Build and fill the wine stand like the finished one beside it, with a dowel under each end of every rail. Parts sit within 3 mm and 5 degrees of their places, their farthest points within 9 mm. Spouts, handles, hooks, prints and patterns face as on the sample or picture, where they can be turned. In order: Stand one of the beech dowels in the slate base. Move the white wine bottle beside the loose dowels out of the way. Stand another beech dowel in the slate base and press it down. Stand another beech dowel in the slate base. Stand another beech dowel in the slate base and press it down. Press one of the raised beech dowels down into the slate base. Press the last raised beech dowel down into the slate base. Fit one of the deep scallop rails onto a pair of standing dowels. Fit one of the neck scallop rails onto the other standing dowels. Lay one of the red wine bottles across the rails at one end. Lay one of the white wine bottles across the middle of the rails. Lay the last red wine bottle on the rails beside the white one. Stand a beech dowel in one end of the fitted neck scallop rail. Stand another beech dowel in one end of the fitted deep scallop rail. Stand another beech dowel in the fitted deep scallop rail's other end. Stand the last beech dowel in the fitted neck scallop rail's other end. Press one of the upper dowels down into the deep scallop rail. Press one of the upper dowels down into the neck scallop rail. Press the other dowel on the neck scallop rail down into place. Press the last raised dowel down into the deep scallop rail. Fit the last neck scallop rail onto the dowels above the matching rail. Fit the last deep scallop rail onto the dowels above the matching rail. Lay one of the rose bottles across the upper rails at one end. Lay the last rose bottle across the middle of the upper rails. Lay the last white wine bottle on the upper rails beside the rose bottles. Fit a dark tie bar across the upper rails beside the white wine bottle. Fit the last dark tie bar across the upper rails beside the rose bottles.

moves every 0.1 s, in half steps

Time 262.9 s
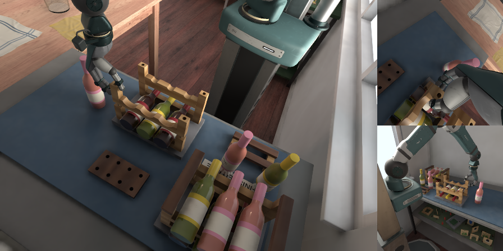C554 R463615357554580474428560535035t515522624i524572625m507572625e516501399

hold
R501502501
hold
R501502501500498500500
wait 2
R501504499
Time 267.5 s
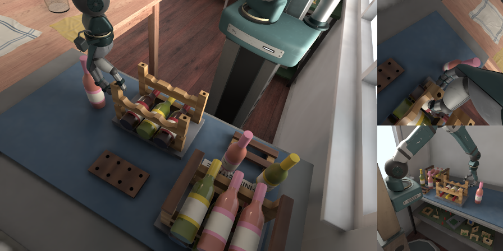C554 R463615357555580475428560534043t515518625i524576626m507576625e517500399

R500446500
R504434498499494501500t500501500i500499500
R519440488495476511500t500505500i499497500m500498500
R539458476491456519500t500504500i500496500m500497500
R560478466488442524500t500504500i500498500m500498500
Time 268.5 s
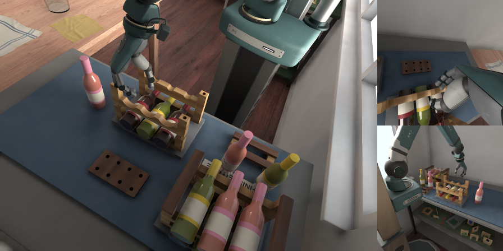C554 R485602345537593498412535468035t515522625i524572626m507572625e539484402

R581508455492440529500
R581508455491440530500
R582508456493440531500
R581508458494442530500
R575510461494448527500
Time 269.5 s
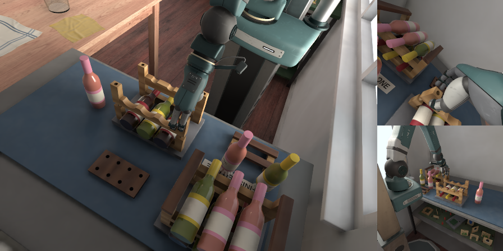C554 R512612330495600503454500411036t515521624i524572626m507572625e549484395

R503520500
R501508501500500500500
hold
hold
Rt500505500i500494500m500495500
hold
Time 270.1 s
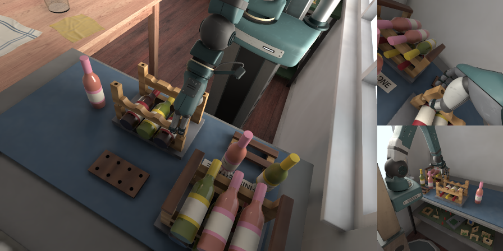C554 R512615330495600503454500411034t515522624i524571626m507571625e548485393

Rt500505500i500494500
Rt500504500i500494500m500495500
Rt500504500i500494500m500495500
Rt500504500i500494500m500495500
Rt500504500i500494500m500495500
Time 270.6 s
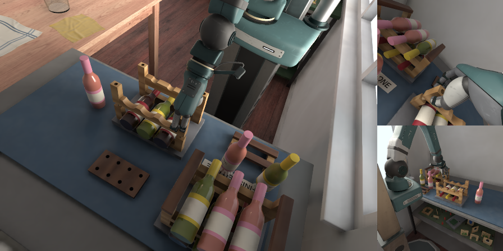C554 R512615330495600503454500411019t515528625i524562626m507563625e548485393

Rt500499500i500499499m500495500
Rm500495500
Rt500505499i499496499m500499500
Rt501512497i499493499m499499498
Rt501517495i499492498m499497497
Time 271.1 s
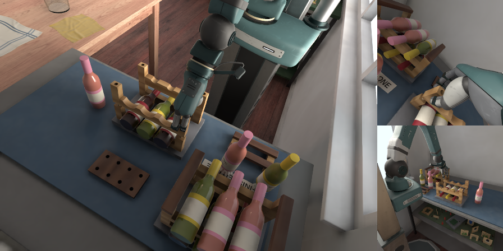C554 R512615330495600503454500411017t515528625i524559626m507560625e548485393

Ri499492497m499495497
Rt501514496i498491497
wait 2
R500502500t502520494i498488496m500492497
R500506500t502523492i497486495m500490496
R500510500t502524492
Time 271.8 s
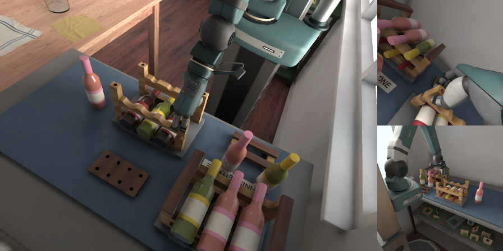C554 R512615330495600503454500411015t515530624i524559626m506560625e547486392

R500512500
R500514500i498486495m499491496
R500514500
R500514500
R500514500
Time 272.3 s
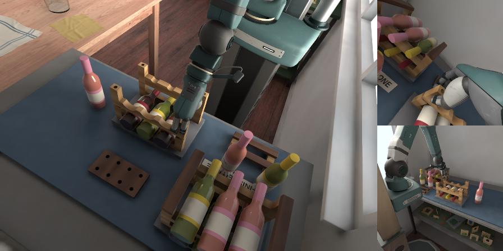C554 R512618330495600503454500411014t515530624i524559626m506560625e546487390

hold
hold
R500504500
R500504500
R500500500
hold
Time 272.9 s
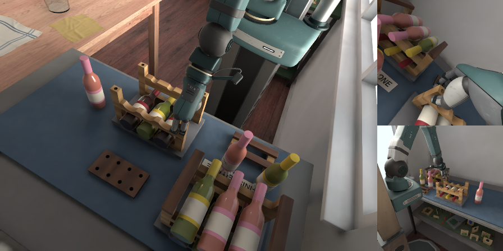C554 R512619330495600503454500411014t515530624i524559626m506560625e546488389

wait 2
Rt502520493i497487495m500493497
Rt501509498i499495498m500497499
Rt500499500i500501500m500501500
Rt500497500i500503500m500503500
Rt500496500i500504500m500505500
Rt500491500i500513499m500510500
Rt500493500i500511500
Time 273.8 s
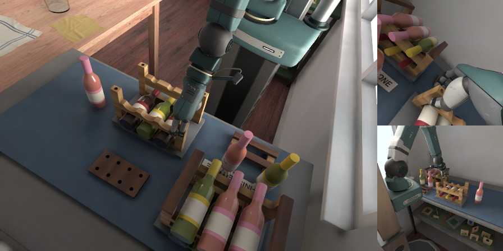C554 R512619330495600503454500411030t515523625i524568626m506568625e546488389

Rt500497500i500507500
Ri500501500
hold
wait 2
R500488500
R500472500
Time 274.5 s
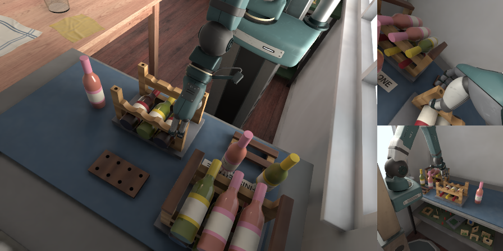C554 R512618330495600503454500411035t515522624i524572626m506571625e546487390

R501452501
R503442500t500495500i500505500m500506500
R511444497501508490500t500493500i500507500m500507500
R525456491504518479500
R540468483506528467500
